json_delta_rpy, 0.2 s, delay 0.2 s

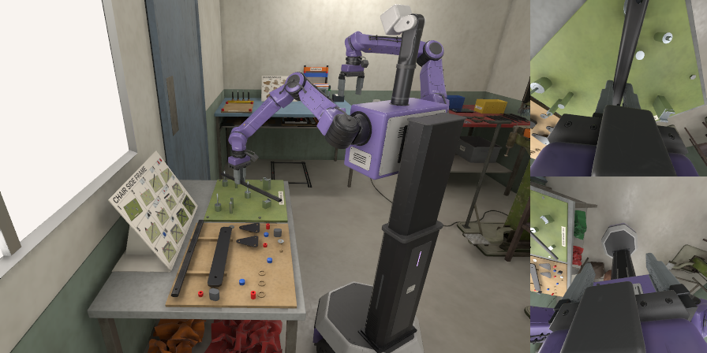R 357 -37 464, 0 0 -100, 0 -100 0, 94. L 475 468 80, 0 0 -100, 29 -96 0, 21. Base. Camera -743 992 702, 80 -43 -41, -47 -88 1

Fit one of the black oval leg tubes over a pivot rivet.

{"left": {"position": {"x": 0.0, "y": 0.6, "z": -5.0}, "grip": 0.00}}
